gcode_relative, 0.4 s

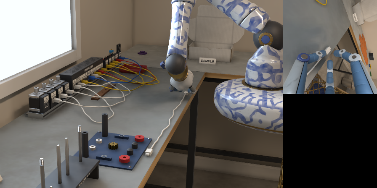R 362 -112 41, -2 -82 -57, -87 -27 41, 25, tips 0 -21 147, 17 10 146, -18 11 146. Base. Camera 111 1491 527, 25 -92 -31, -96 -27 2

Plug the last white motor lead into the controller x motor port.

G91 G1 X0.9 Y-20.6 Z-10.7 A0.0 B0.0 C0.0 S25.0
